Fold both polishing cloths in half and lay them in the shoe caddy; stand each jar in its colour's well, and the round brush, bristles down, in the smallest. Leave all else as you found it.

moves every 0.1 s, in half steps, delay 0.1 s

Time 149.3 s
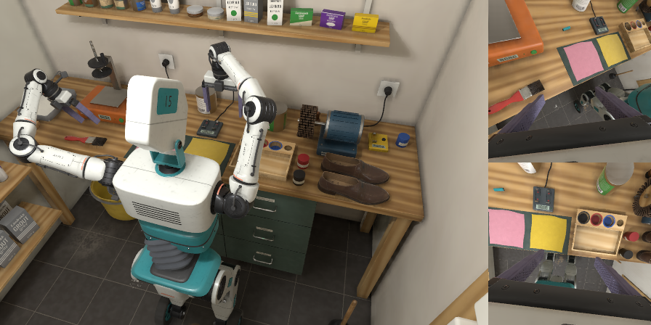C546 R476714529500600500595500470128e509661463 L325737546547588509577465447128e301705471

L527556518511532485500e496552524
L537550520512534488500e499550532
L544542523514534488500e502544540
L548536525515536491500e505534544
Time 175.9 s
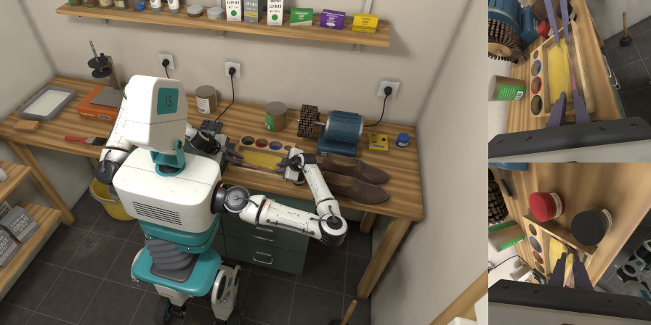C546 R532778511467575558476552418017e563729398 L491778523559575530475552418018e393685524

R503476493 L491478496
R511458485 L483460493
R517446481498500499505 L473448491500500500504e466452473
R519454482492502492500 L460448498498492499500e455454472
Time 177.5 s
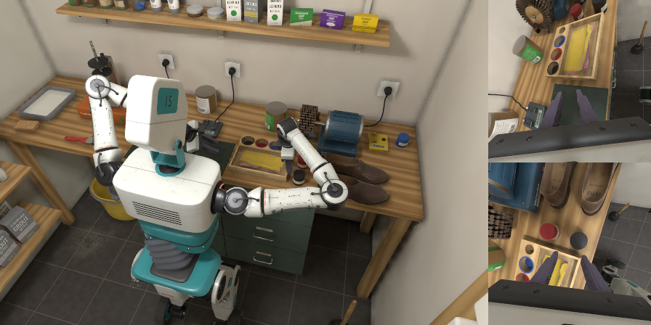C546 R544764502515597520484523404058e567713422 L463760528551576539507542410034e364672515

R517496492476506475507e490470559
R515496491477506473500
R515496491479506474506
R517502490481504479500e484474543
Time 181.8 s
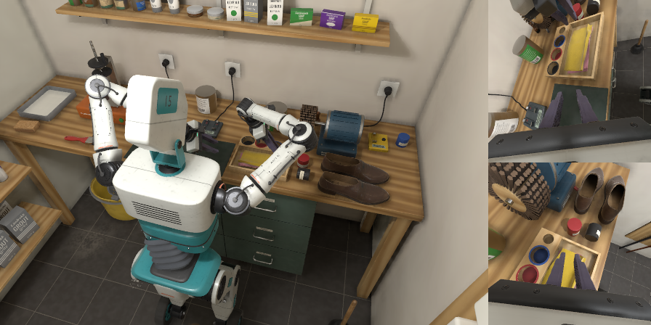C546 R530762524549587499500500400011e546693467 L463760528551576539507542410034e365672515

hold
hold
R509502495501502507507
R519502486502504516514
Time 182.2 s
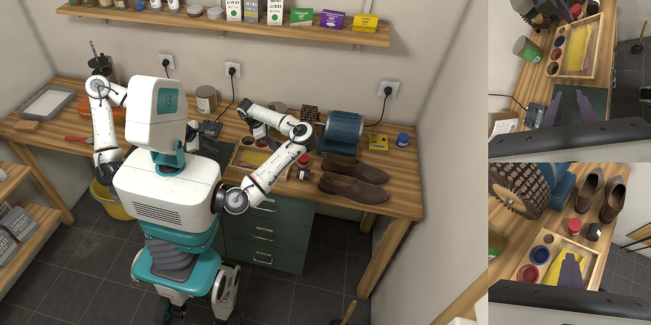C546 R530762523548588500500500400000e546693467 L463760528551576539507542410034e365672515

R533504479502506525500
R540504473504508532524
R545504471505508535500
R546504469507508535510
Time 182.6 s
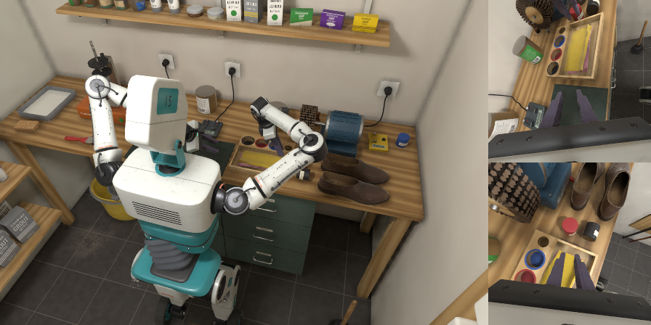C546 R537763519532595500495502400024e555697456 L463760528551576539507542409034e364672515

R545504471507510535500
R543502470505510535510
R542502472505508535500
R545502471505508535510
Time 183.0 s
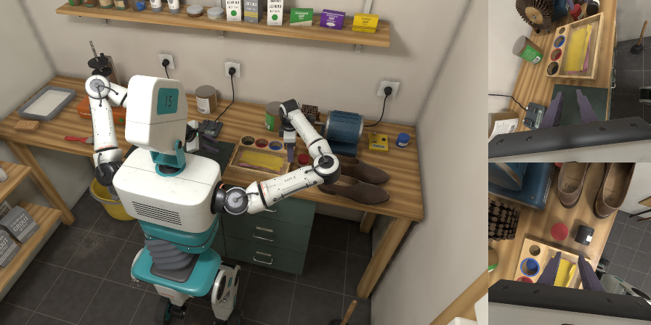C546 R546764513506600504488504401044e564706439 L463760528551576539507542409034e364672515

R545500471505510535500
R544498473505510535510
R544500473505508535500
R541502474505508535506
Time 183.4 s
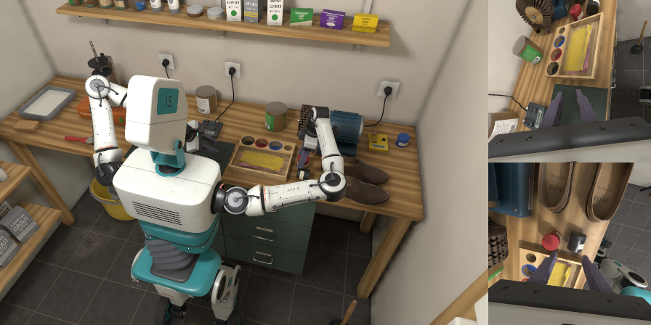C546 R556764507480598508480504402064e567713428 L463760528551576539507542409034e364672515

R538508477503508534500
R535516480503508534500
R525520487503506528500
R513520495504506517500
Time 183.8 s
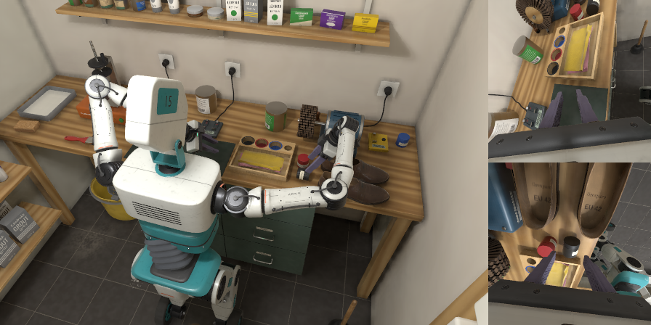C546 R564765502458590513474501403070e568717424 L463760528551576539507542410034e364672515

R505512498501504507500
R503504499
R502502501
hold
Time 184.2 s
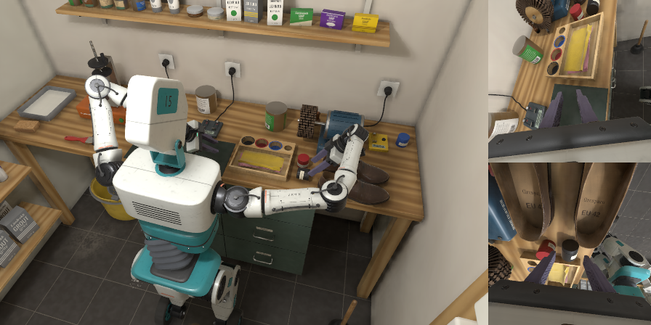C546 R566768501448584516471500404070e568719423 L463760528551576539507542410034e364672515

hold
hold
R497508501
R493520501500498500497
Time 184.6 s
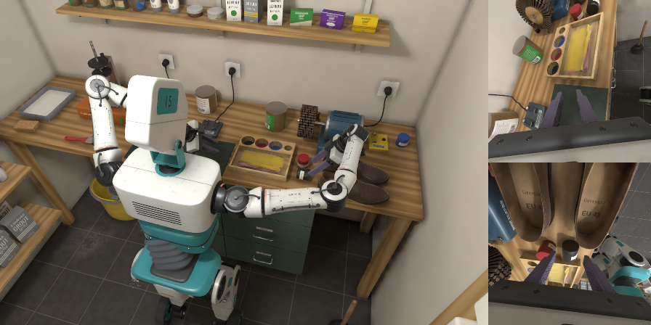C546 R567768501449584516471500404070e568719423 L463760528551576539507542410034e365672515

R490532502
R487540505
R487542505500500500497e500500500
R490538504500500500494
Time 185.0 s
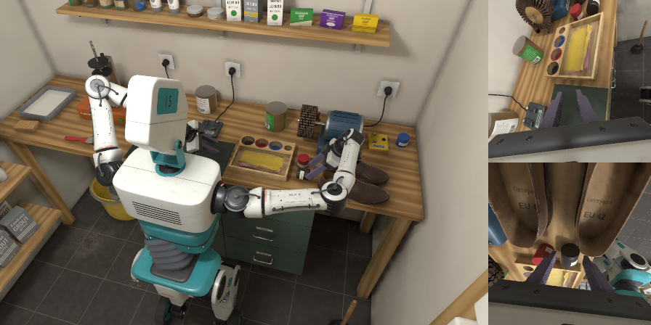C546 R564776502448584515472500404063e568720423 L463760528551576539507542410034e365672515

R492528503
R493522501
R497512501
R500504500
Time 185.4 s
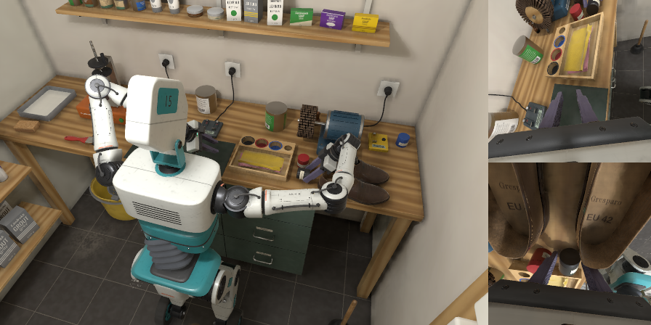C546 R562782502448584515472500404061e568720423 L463760528551576539507542410034e365672515

hold
R500500500500500500478
hold
hold
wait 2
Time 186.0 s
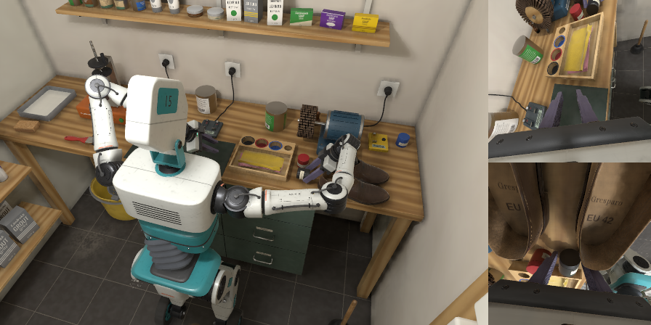C546 R562782502448584515472500404055e568721423 L463760528551576539507542410034e365672515

hold
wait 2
R500488500501498498500 L490498504
R497474501502496494500 L475496507
R492450503503494488500 L454494511
